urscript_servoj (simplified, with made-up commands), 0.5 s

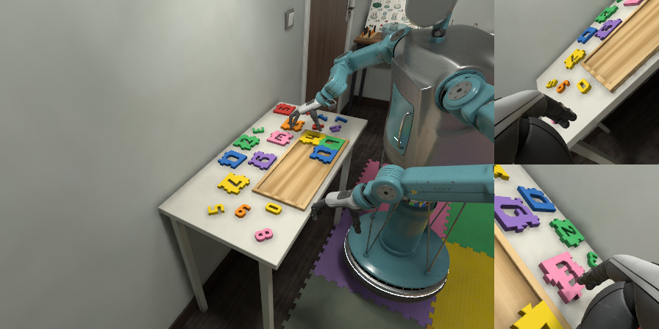R joints 56 51 -71 133 19 -93 88, 445 -203 65, 3 1 -100, 97 -25 2, 96, tips 15 -17 121, 21 107 123, 4 111 123. L joints 51 98 -64 124 80 -30 1, 409 381 104, 0 1 -100, -88 48 0, 96, tips 15 12 123, 21 -106 124, 4 -106 125. Torso joints 234. Base. Camera 577 973 766, 9 -79 -61, -100 -7 -7
right: servoj([0.9726, 0.8921, -1.2470, 2.3205, 0.3395, -1.6273, 1.5363])
right: rq_move(0)
right: set_thumb([0.015, -0.017, 0.121])
right: set_index([0.021, 0.107, 0.123])
right: set_middle([0.004, 0.111, 0.123])
left: servoj([0.8867, 1.7088, -1.1128, 2.1614, 1.4024, -0.5256, 0.0246])
left: rq_move(0)
left: set_thumb([0.015, 0.012, 0.123])
left: set_index([0.021, -0.106, 0.124])
left: set_middle([0.004, -0.106, 0.125])
set_torso([0.234])
set_base([0.000, 0.000, 0.0000])

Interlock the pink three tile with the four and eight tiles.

right: servoj([1.1273, 1.0376, -1.2946, 2.1019, 0.6923, -0.9861, 0.8324])
right: set_thumb([0.015, -0.016, 0.121])
right: set_index([0.021, 0.110, 0.122])
right: set_middle([0.004, 0.111, 0.122])
